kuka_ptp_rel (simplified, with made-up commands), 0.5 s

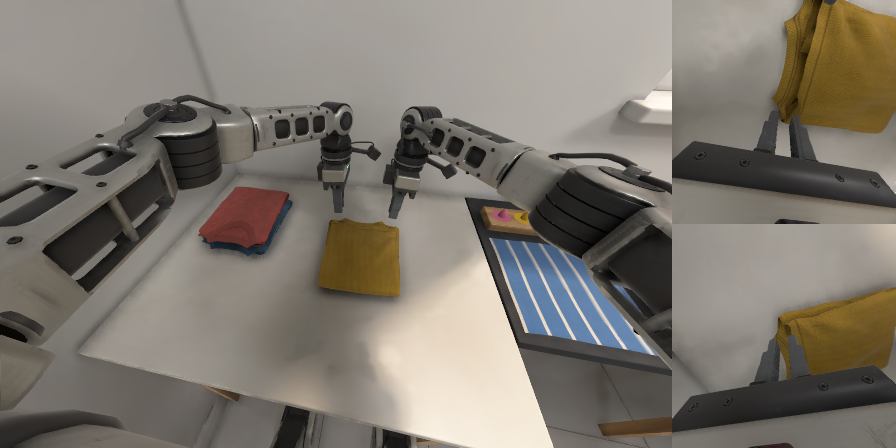R joints 82 5 -81 42 -94 92 -53, 564 -58 63, -12 7 -99, -99 0 12, 14. L joints 90 8 -104 45 107 -84 -55, 565 81 62, -12 -7 -99, -99 0 12, 17. Torso joints 301. Base. Camera 120 14 437, 70 12 -70, 17 -99 0

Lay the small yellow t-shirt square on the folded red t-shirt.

R: PTP_REL {A1 -1.08, A2 0.75, A3 -0.52, A4 1.56, A5 -0.05, A6 0.13, A7 0.66}
R: GRIP(52.0)
L: PTP_REL {A1 -0.78, A2 0.99, A3 -0.38, A4 2.21, A5 -0.60, A6 0.24, A7 1.25}
L: GRIP(52.3)
